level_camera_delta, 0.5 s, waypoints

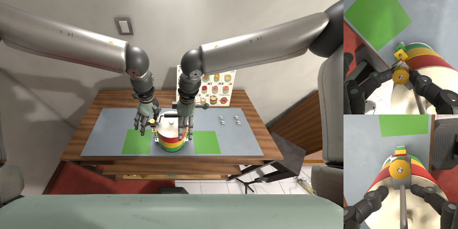R 58 477 331, -1 100 1, 1 1 -100, 32, tips 0 -28 144, 23 97 134, 0 22 145, -23 100 131. L -98 468 327, 0 100 0, 68 0 73, 21, tips 0 20 145, 23 -76 146, 0 -18 146, -23 -77 145. Base. Head 0 52. Camera 698, 0 79 61, 100 0 0

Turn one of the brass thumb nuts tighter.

R501511498498500500504t500500501i500504496m500503502r500500500 L500500500500500500512t500506500i500491496m500494500r500491496 B500500500 E501500
